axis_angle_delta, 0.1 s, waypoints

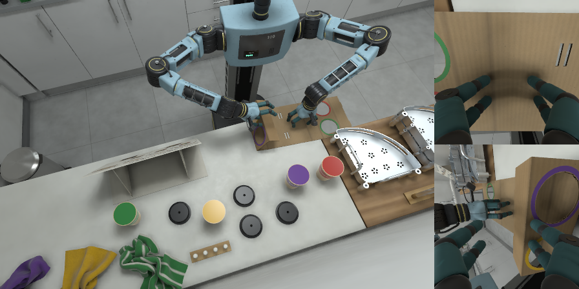R 418 -36 131, -4 80 -60, 2 -60 -80, 71, tips 19 -43 129, 19 44 129, -19 44 129, -19 -43 129. L 410 154 15, 0 0 -100, 4 -100 0, 55, tips 18 39 129, 19 -32 128, -19 -32 128, -19 53 130. Base. Camera 945 -322 1087, -41 5 -91, 16 99 -2

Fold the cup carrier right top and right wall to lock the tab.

right position: 0.3 -5.6 -0.4; rotation: -0.81 -0.13 -0.57 0.5; gripper: 6.9; thumb: 0.0 0.0 0.0; index: 0.0 0.0 0.0; middle: 0.0 -0.1 0.0; ring: 0.0 0.0 0.0
left position: 0.0 0.3 -1.0; rotation: 0.95 0.24 0.20 2.0; gripper: 3.8; thumb: 0.0 -0.4 0.0; index: 0.0 0.4 0.0; middle: 0.0 0.4 0.0; ring: 0.0 -1.8 0.2
base: 0.0 0.0 0.0
